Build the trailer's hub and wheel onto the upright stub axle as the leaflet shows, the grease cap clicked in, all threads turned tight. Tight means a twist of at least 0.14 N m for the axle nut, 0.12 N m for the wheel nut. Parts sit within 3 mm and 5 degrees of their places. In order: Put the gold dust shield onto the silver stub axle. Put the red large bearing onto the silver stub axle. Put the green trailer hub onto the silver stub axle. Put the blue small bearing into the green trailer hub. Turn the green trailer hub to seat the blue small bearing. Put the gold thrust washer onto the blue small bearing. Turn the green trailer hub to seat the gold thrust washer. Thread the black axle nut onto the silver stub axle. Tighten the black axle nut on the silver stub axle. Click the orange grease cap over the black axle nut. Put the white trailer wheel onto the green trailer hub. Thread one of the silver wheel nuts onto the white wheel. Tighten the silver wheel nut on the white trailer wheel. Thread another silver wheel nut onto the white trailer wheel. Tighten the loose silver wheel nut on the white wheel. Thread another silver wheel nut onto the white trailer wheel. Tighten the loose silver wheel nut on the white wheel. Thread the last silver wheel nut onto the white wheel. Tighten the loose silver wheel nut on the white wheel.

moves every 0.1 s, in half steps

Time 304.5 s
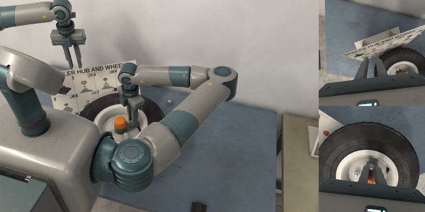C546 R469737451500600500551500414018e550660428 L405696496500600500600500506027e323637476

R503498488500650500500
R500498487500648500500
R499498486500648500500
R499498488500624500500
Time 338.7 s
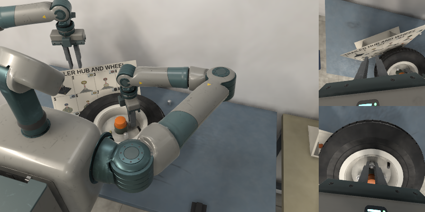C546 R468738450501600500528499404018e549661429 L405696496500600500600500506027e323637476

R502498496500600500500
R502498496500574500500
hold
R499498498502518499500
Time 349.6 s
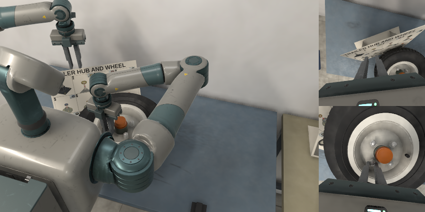C546 R444736436500600500593500462018e527660442 L405696496500600500600500506027e323638476

R492500503500626500500e494514502
R494498505500630500500e498510501
R495498506500630500500
R498498507500630500500
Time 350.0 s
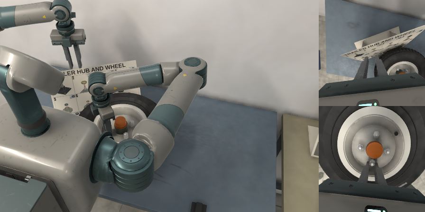C546 R443737437501600500538500408018e526662443 L405696496500600500600500506027e323637476

R498498507501630502500
R500498507501630502500
R502498506501624502500
R501498504500590500500
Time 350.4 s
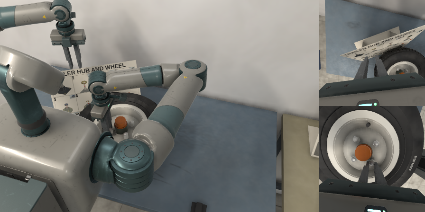C546 R443737439501600500468500405018e527665442 L405696496500600500600500506027e323637476

R501498502500550500510
R500498500500520500507
hold
hold
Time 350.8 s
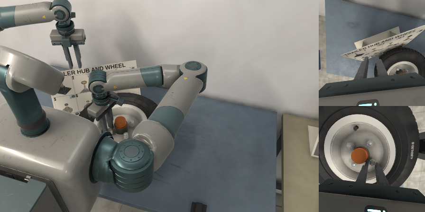C546 R443736439501600499447500415025e527665442 L405696496500600500600500506027e323637476

R502498496501492502500
R500498493501452502500e504490499
R500498490500408500500
R500498487500372500500
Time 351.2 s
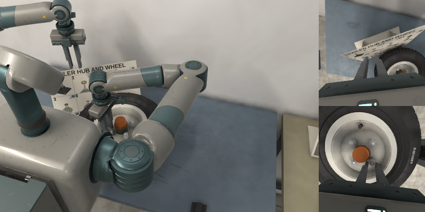C546 R443736439500600500458500409025e527664442 L405696496500600500600500506027e323637476

R502498486500358500500
R503498488500354500500e504486499
R506498488500352500500e502482499
R507500490500352500500e506482498
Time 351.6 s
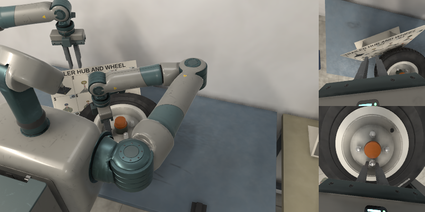C546 R443736437501600500544500410025e527662443 L405696496500600500600500506027e323637476

R509500488500352500500e508482497
R510498493500352500500
R511496494500358500500
R509498496500398500500
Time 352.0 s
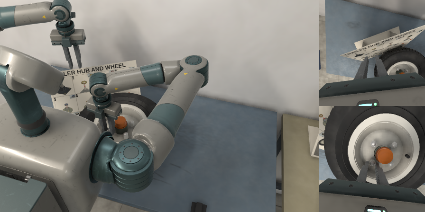C546 R444736436500600501593500463025e528659442 L405696496500600500600500506027e323637476

R506500495500442500475
hold
hold
hold
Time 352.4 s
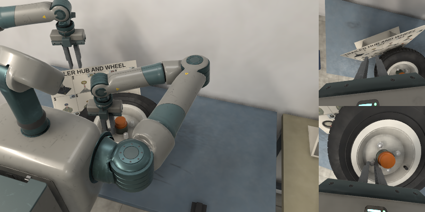C546 R445736436500600501600500497018e529658442 L405696496500600500600500506027e323637476

R500498497500508500500
R496498498500548500500
R494500499500592500500
R491500502500626500500e492516503
